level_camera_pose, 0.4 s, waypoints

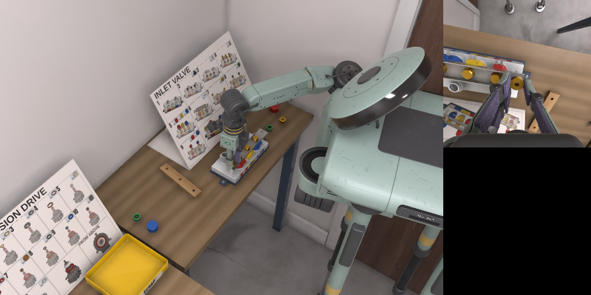R 56 1318 1120, 0 100 0, -42 0 -91, 22. Base. Camera 2178, 1 75 66, 100 -2 0
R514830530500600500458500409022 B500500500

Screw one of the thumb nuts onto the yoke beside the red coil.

R514829530500600500401500486010
